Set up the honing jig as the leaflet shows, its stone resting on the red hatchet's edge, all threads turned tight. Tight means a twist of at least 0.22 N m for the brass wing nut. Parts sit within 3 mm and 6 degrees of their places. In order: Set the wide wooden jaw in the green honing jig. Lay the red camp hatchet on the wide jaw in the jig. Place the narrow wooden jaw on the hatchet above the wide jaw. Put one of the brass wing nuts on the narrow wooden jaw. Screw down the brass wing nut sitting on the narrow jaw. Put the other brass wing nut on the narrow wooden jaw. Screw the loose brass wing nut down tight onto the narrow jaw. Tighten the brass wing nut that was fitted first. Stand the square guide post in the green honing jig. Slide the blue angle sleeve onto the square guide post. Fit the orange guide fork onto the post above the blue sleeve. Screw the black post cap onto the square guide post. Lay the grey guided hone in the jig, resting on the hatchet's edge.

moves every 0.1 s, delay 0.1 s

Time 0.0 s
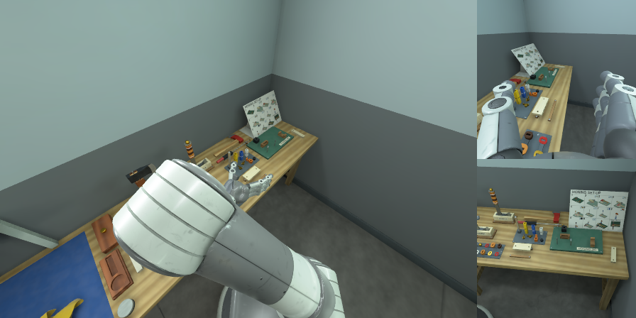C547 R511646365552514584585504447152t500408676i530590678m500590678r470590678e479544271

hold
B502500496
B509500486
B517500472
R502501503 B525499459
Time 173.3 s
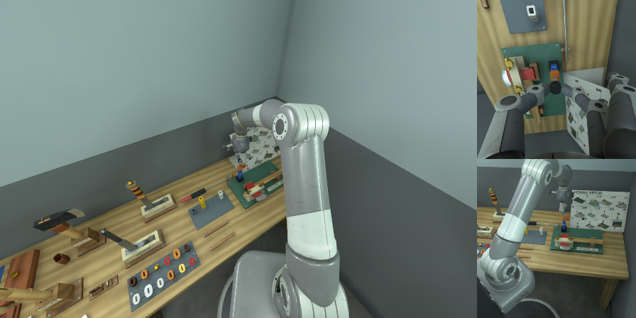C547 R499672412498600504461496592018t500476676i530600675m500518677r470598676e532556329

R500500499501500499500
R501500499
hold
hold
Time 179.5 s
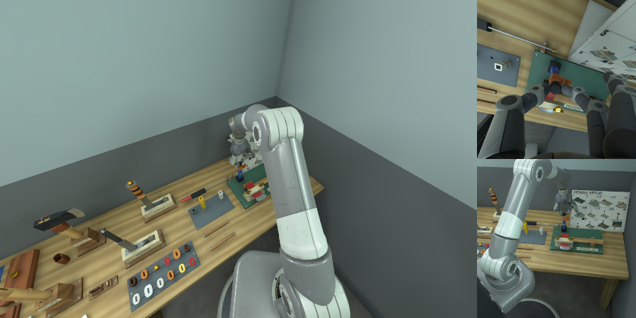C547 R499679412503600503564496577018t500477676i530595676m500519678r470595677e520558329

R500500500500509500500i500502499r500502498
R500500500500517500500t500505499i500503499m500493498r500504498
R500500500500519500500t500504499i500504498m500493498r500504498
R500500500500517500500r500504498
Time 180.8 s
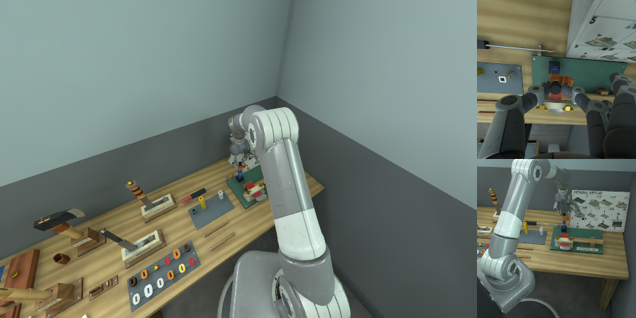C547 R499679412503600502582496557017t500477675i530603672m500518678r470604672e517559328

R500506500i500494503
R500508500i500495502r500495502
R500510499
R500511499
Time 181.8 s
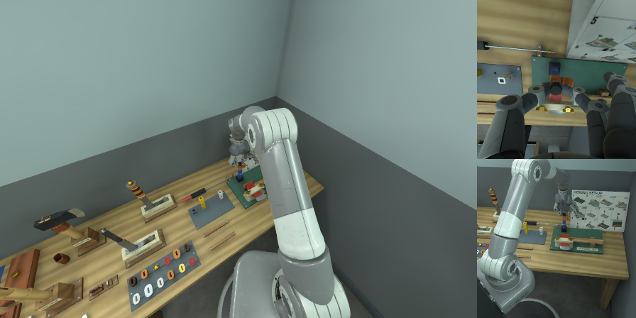C547 R499680413503600503582496557016t500478675i530595676m500518677r470596676e517559329

R500501500
R501499500
R500499499
R500499500
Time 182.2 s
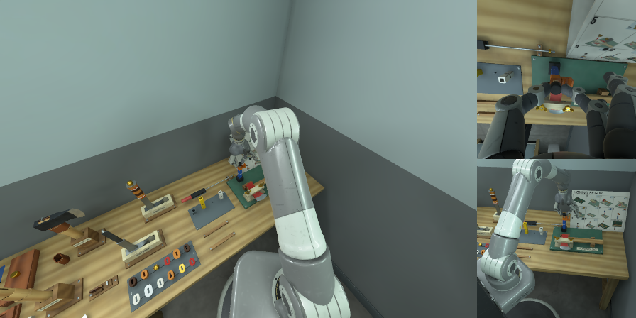C547 R499680412504600502582496557016t500478675i530595676m500518677r470596676e518559329

hold
hold
hold
Rt500514495m500478491
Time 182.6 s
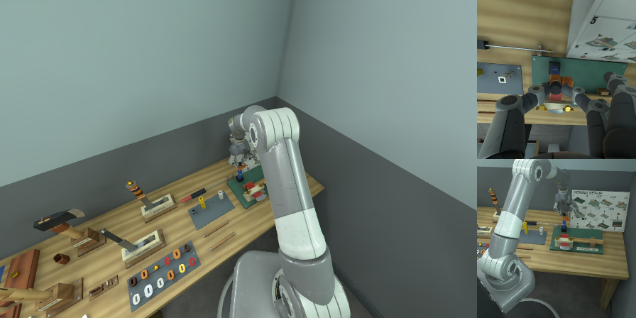C547 R499680412504600502582496557016t500478675i530595676m500518677r470596676e518559329

R500500500500501500500t500503499m500495498
Rt500499500m500501500
Rt500498500m500502500
Rt500497500m500503500
Rt500495500i500504498m500506500r500504498
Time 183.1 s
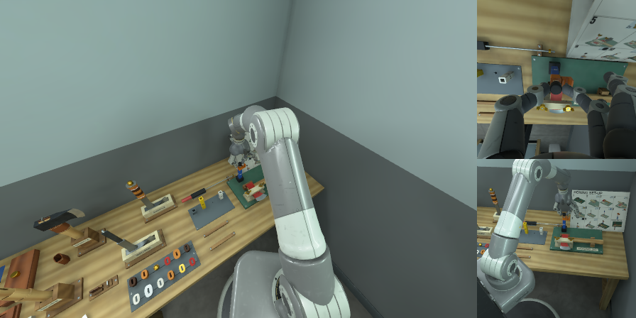C547 R499680412504600502582496556022t500476675i530595676m500521678r470596676e518559329

Rt500493500i500515492m500508500r500515492
Rt500496500i500517491m500506500r500520488
Ri500520487r500519488
R500496499i500516489r500515489
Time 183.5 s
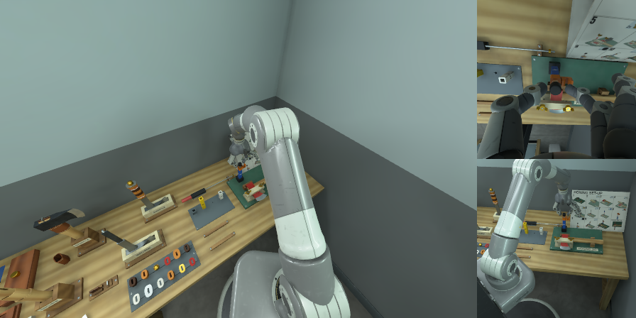C547 R499680412504600502582496556034t500470676i530609668m500528678r470611667e518559329

R500488499i500512491
R497482498500497500500t500496500m500504500r500506495
R491482496500493500500i500502498r500504497
R481487493499486499500i500502498m500503500
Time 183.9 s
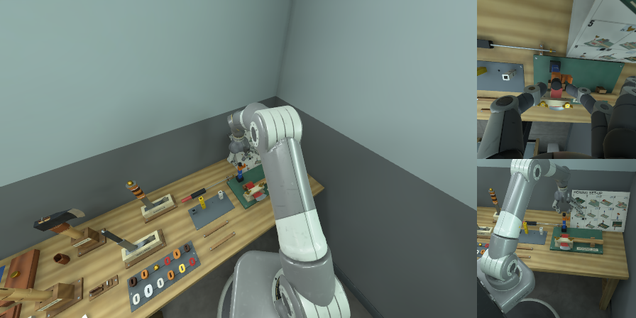C547 R498674411503600502581496559037t500469676i530623659m500530678r470623658e518557327

R467496488498476498500i500503497
R457503484498470498500
R453505483498467498500
R454503483499467497500i500504496
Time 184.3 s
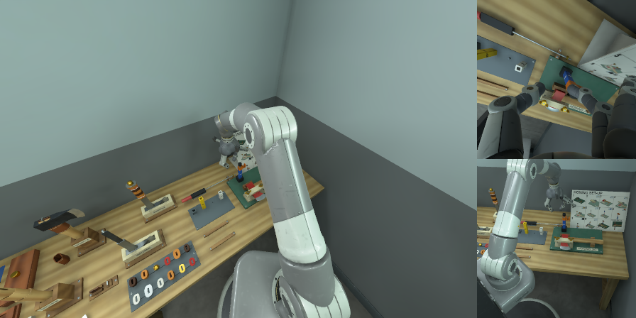C547 R483673406505600502553496585042t500466676i530622659m500532678r470625657e514556325

R455502482499467497500
R454504482499467497500
R455512483500468497500
R459522484500470498500
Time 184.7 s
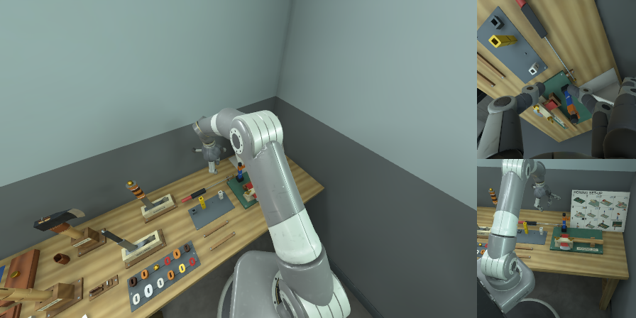C547 R462675398509600504504496600042t500466676i530622659m500532678r470625657e506558324

R465533486500475498500
R470542488501479499500
R473546489501481499500
R476545491501482499500
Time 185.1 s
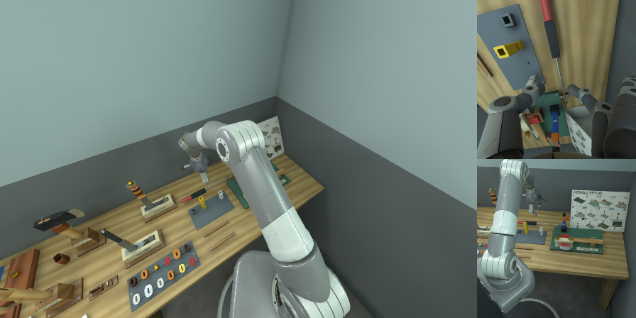C547 R447691392510599508466496594042t500466676i530622659m500532678r470625657e497566326

R479542492501484499500
R484537494501488500500
R491529497501493500500
R498518500
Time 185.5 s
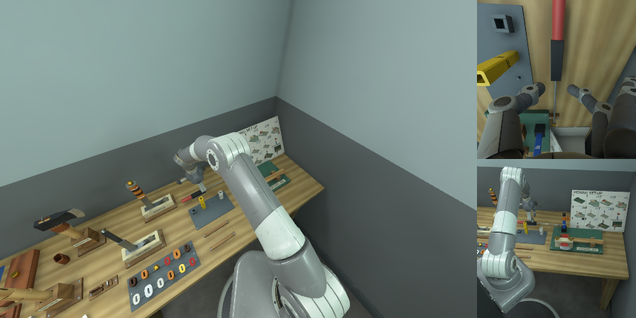C547 R439708389510599511446496584042t500466676i530622659m500532678r470625657e489578329

R500508500500499501500
hold
hold
hold
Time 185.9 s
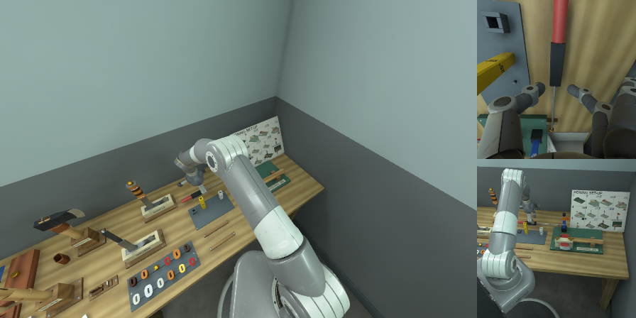C547 R438712389509599511445496583042t500466676i530622659m500532678r470625657e488581330

hold
R502506501
R502513501500501500500
R502518501
R502517502
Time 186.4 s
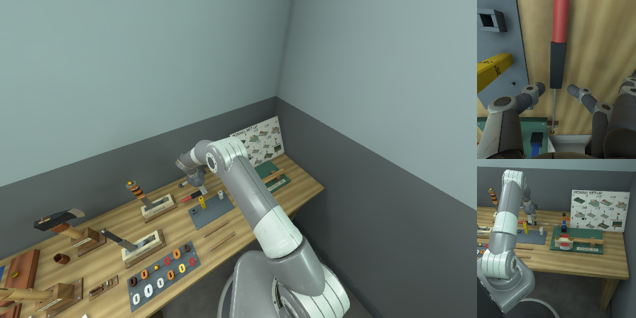C547 R439716390509599511446496584042t500466676i530622659m500532678r470625657e488583330

R502515502
R502511502
R501507500
hold
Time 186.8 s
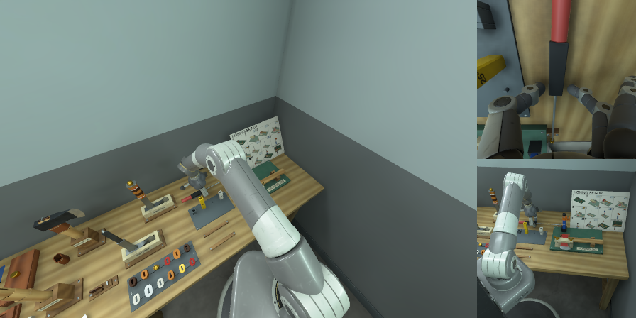C547 R440722390509599510446496584042t500466676i530622659m500532678r470625657e487587332

hold
Rt500504500i500503498m500496500
Rm500495500
Rt500504500
Rt500504500m500495500
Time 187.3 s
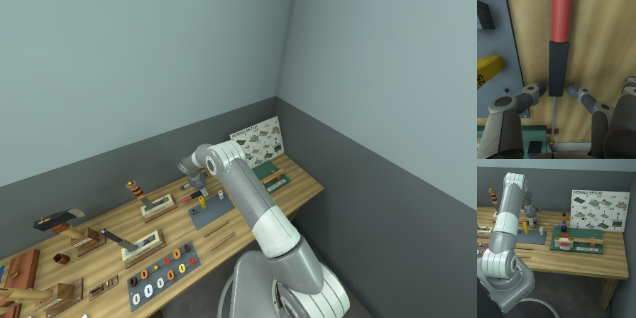C547 R440722390509599511446496584037t500468676i530623658m500529678r470625657e487588332

Rt500504500m500495500
Rt500504500m500495500
Rt500504500m500495500
Rt500504500m500495500
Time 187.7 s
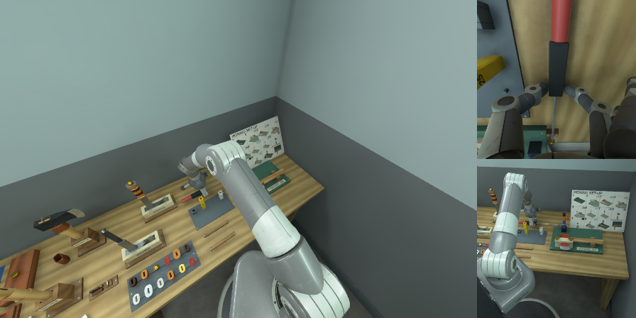C547 R440722390509599511446496584027t500473676i530624657m500523678r470625657e487588332

Rt500499500m500495500
Rt500504499i500499501m500493498
Rt500512496i500494505m500481492r500496503
Rt500521492i500493506m500471486r500492506
Rt500522491i500492506m500470485r500492507
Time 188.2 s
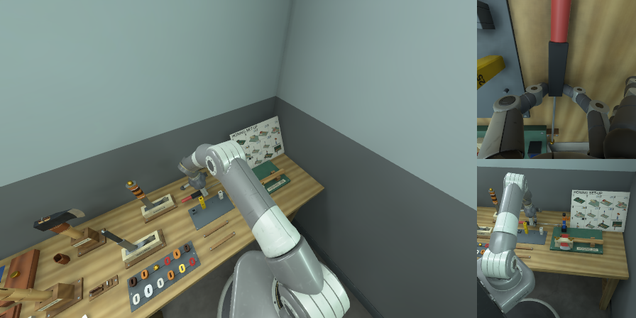C547 R440722390509599511446496584021t500474676i530622659m500519678r470622659e487588332

Rt500522491i500492506m500469485r500492506
Ri500492506r500492506
Rt500521492i500492505r500491506
Ri500492505r500497502
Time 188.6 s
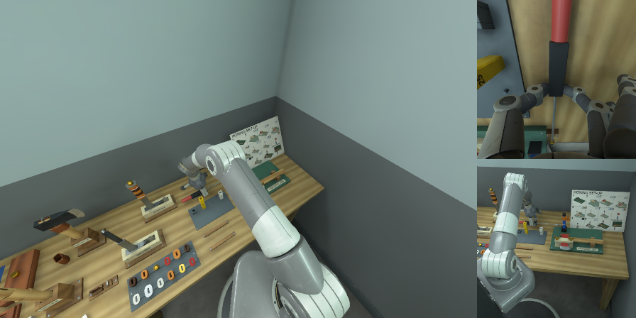C547 R440722390509599511446496584020t500476675i530614666m500519678r470612668e487588332

Ri500492505
Ri500492505r500504498
Ri500492505
R500498500i500492504
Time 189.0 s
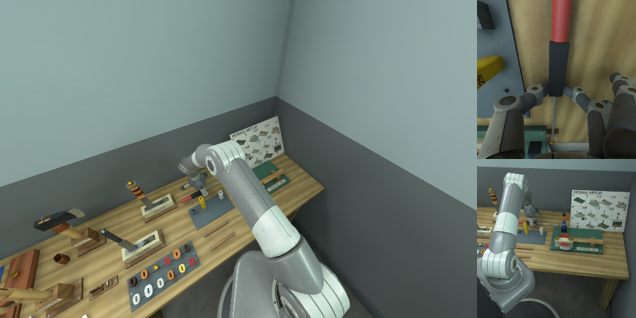C547 R440722390509599511446496584020t500476675i530603672m500519678r470606672e487588332

hold
Rr500499500
Ri500497501r500498501
Rr500497502
Rr500495503
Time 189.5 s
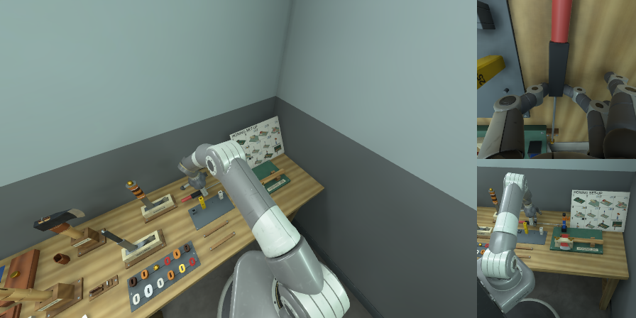C547 R440722390509599511446496584020t500476675i530595676m500519678r470606671e487587332

hold
Rr500499500
Rr500499500
Rr500499500
Rr500496502
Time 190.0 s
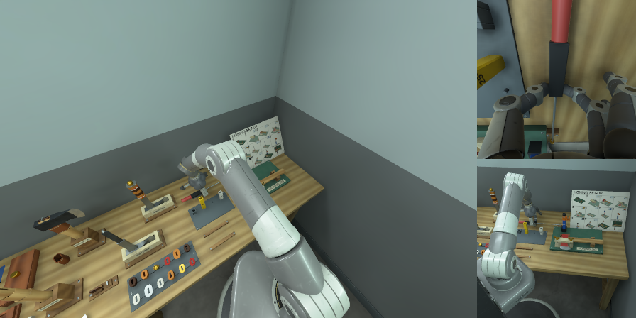C547 R440722390509599511446496584020t500476675i530594676m500519678r470601674e487587332

hold
R501494500r500496502
R502484500
R507473499500497500500
R517464497499494502500e524467498
R526458496499491503500r500498501e535460498
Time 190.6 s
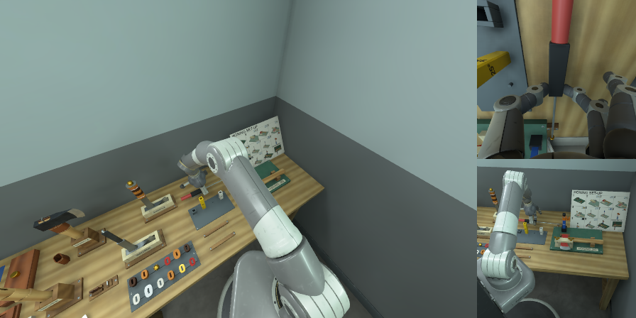C547 R441715390509599511444496583020t500476675i530594676m500519678r470597675e489582331

R531456496498489503500
R532456496498488503500
R532456496498488503500
R532456495497489504500
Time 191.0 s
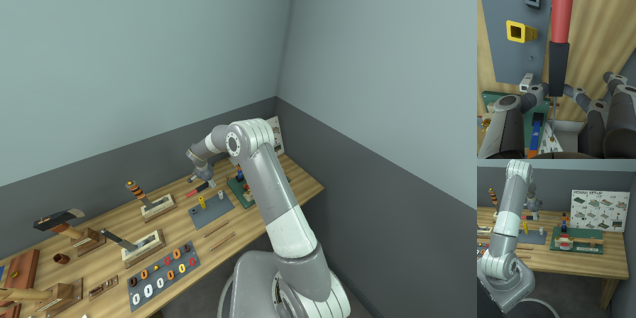C547 R453697388502599510432494573020t500476675i530594676m500519678r470596676e506564328

R532456495497489504500
R535459496498487504500
R539464496499484504500
R543475496501482505500
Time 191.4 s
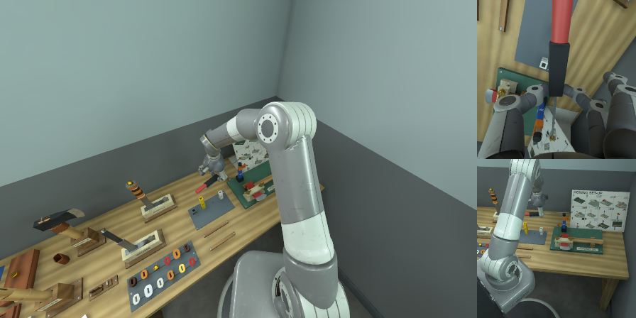C547 R467678386494600508420491559020t500476675i530594676m500519678r470596676e524550322

R544489497503480506500
R544498497504480506500
R543500496506480505500
R542499493507481504500e536492483
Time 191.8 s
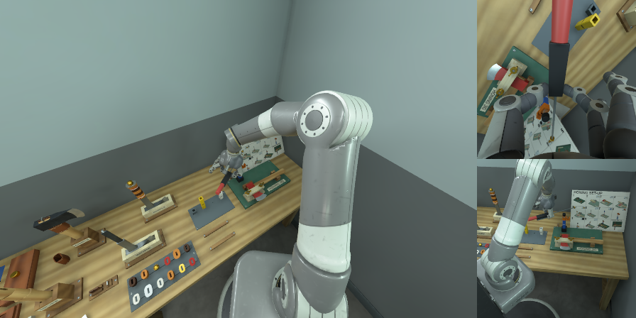C547 R486671384483598509407481532020t500476675i530594676m500519678r470596676e543543315

R543499490509481504500e531490479
R544500489511479503500e527489475
R545503487513479501500e527492475
R544513487514479499500e530498481
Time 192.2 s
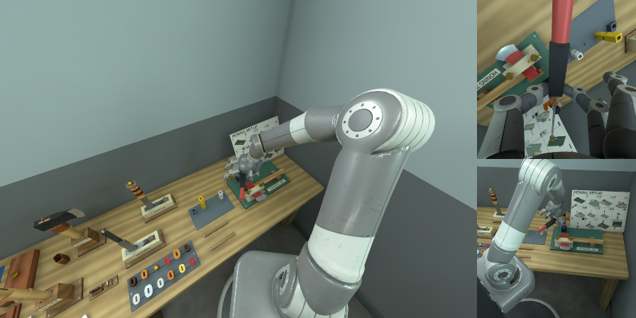C547 R505671381474595516404473499020t500476675i530594676m500519678r470596676e558539306

R541524487515478496500e533506492
R534536490515480494500e529513504
R528542493514483494500e518516515
R523542494513485494500
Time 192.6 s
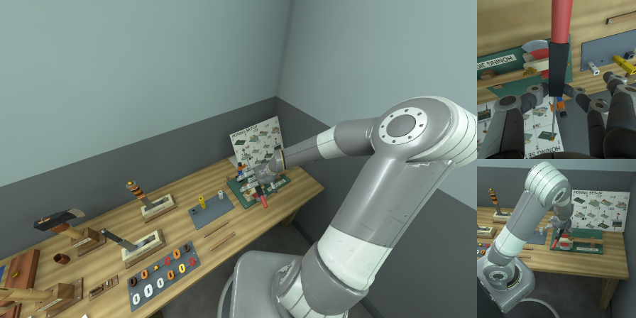C547 R522682376471591528409482464020t500476675i530594676m500519678r470596676e572541302

R520538495511487495500
R512529497507492496500
R506520498503497498500
R501509499
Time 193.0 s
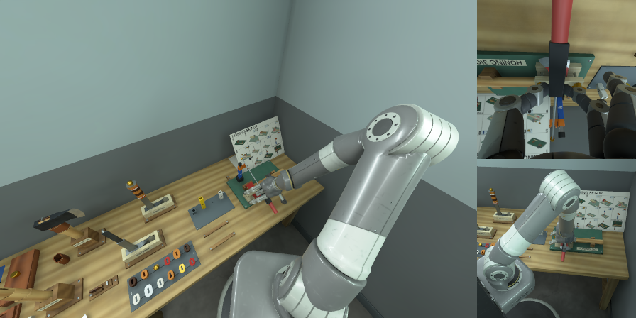C547 R531698374471588537417495445020t500476675i530594676m500519678r470596676e575549311

R501502500
hold
hold
hold
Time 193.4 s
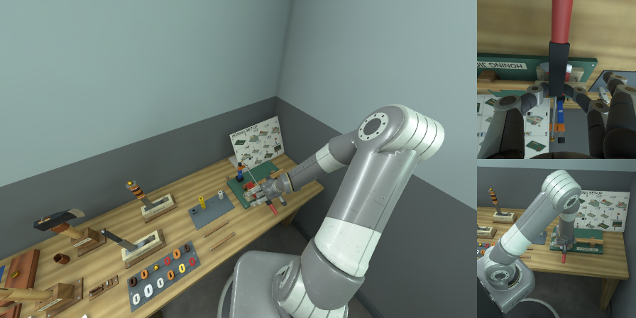C547 R531701374471588537417496445020t500476675i530594676m500519678r470596676e574550313

hold
hold
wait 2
R499504499503499501500t500519493m500471487
R499508499504499501500t500515495m500476490r500499500
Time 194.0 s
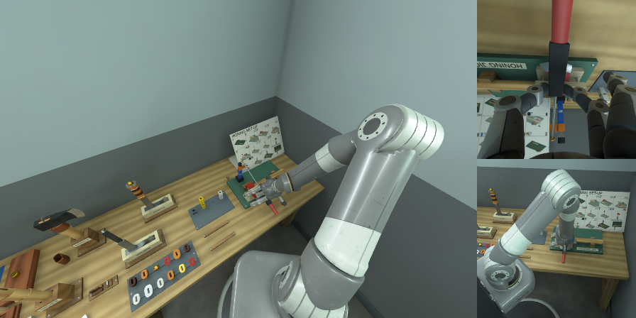C547 R531701374471588537417496445020t500476675i530594676m500519678r470596676e574550313

R500510499503499501500t500513496m500479492
R500510500502499501500t500511497m500482493
R500509500t500510497m500484494
R500508500t500510497m500485494
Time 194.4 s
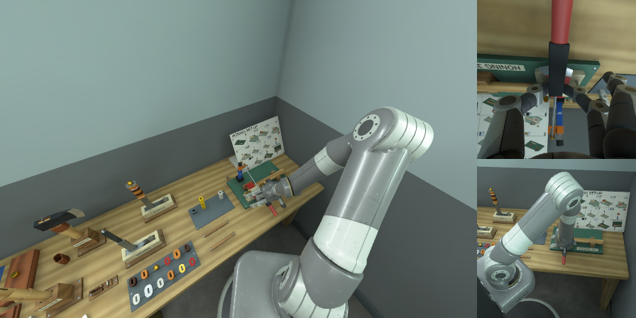C547 R531705374469586541418497443021t500475675i530594676m500520678r470595676e575554317

R500506499t500509497m500486495
R500504500m500487495
R500503500
R500503500t500508498m500488496
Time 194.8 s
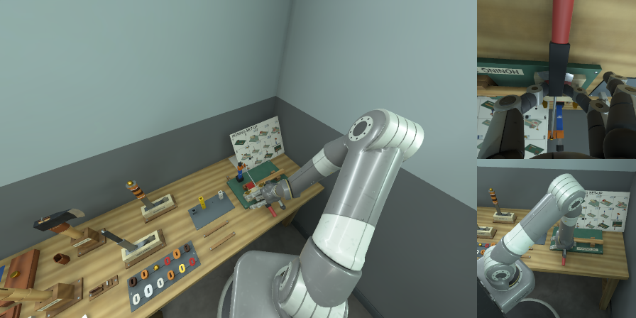C547 R531708374469586541418497443021t500475676i530594676m500520678r470595676e575556319

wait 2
Rt500506498m500491497
Rt500505499i500501500m500493498
Rt500504499i500503499m500494498r500503498
Rt500503499i500506497m500495498r500506497
Ri500508496r500509495
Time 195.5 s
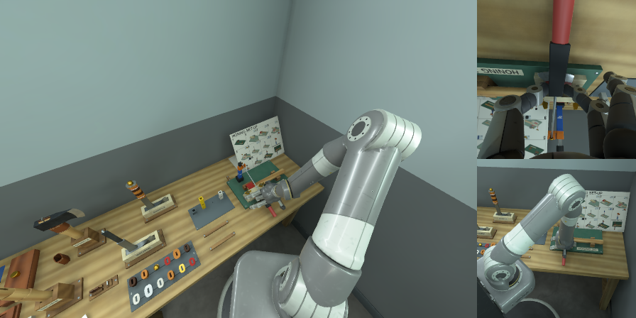C547 R531708374469586541418498443022t500475676i530596676m500520678r470595676e575556320

Ri500510495m500495499r500510495
Rt500502499i500509495m500496499r500509495
Ri500508495r500508496
R500500500t500502500i500506496r500506496
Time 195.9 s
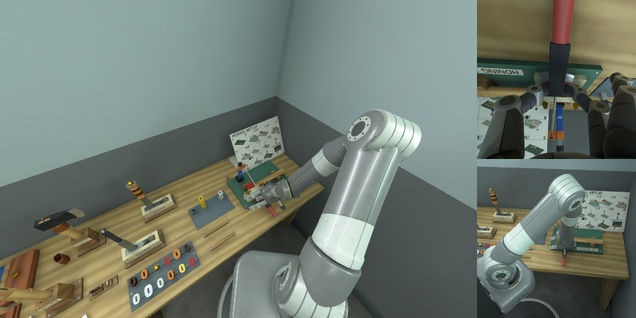C547 R531708374469586541418498443023t500475676i530604672m500521678r470604671e575556320

Ri500505497r500505497
R500500500
hold
R500500500
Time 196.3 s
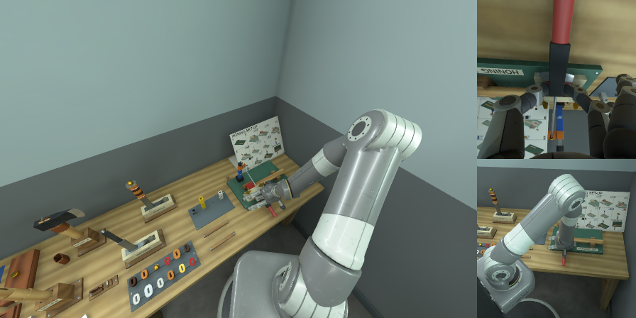C547 R531708374469586541418498443024t500474676i530613666m500521678r470613666e575556320

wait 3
Ri500501499m500496499r500501499
Rt500501500m500498500
Rt500499500i500500501m500501500r500500501
Rt500498500m500502500
Rt500497500i500499501m500503500r500499501
Rt500496500m500504500
Rt500496500i500504497m500506500r500503497
Rt500498500i500508494r500508494
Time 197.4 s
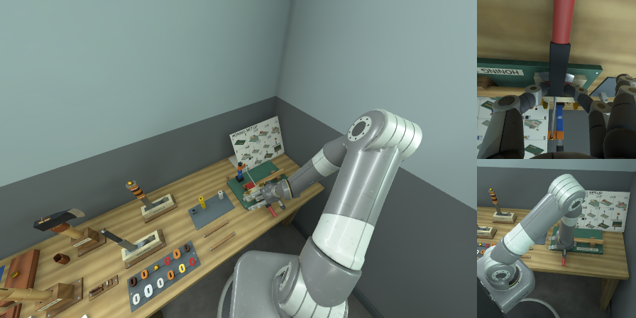C547 R531708374469586541418498443029t500471676i530613667m500524678r470613667e575556320

Ri500509492r500509492
Ri500507494m500501500r500508494
Ri500504496r500504496
hold
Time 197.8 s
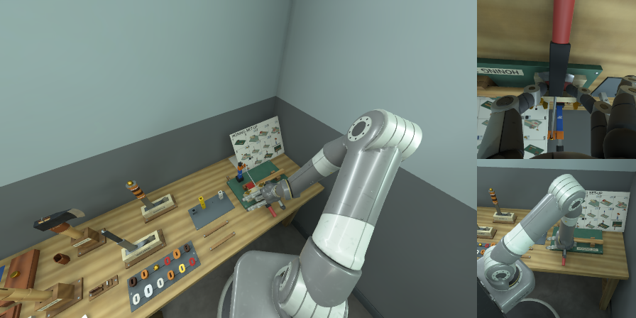C547 R531708374469586541418498443036t500469676i530619662m500529678r470620661e575556320

Ri500505496r500505496
Rr500503497
Rr500505496
Ri500504496r500502498
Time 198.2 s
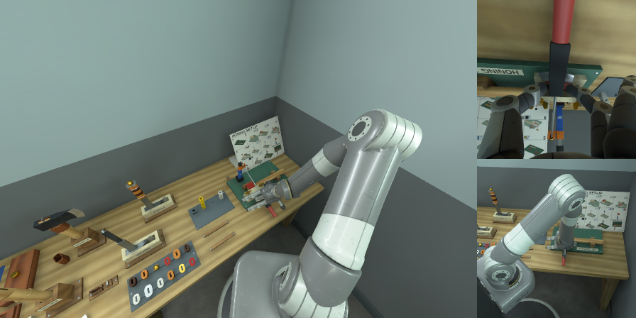C547 R531708374469586541418498443036t500469676i530622660m500529678r470623659e575556320

R501497498
R503491495i500503497
R506484492t500491500i500504496m500508500
R510479489t500488500i500503497m500512500
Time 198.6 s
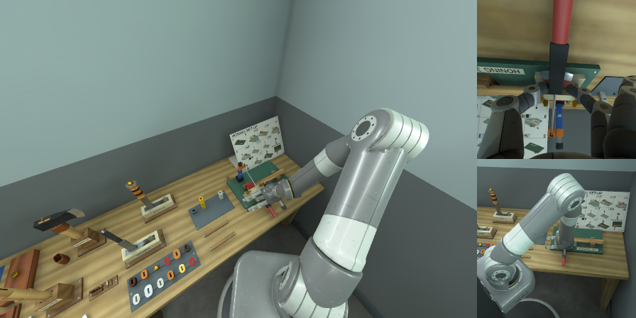C547 R532706372469586541418498443036t500469676i530621660m500529678r470624657e575555318

R515478488
R520480489
R523481489
R523482490i500503497
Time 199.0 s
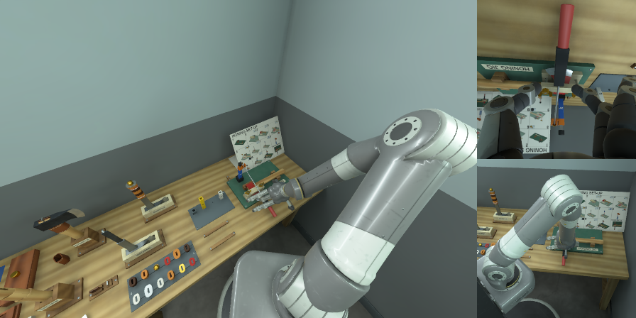C547 R540696367470586541418498443058t500458676i530620661m500540678r470625657e582548305

R521484490
R519486492
R516488494i500503497
R511492496
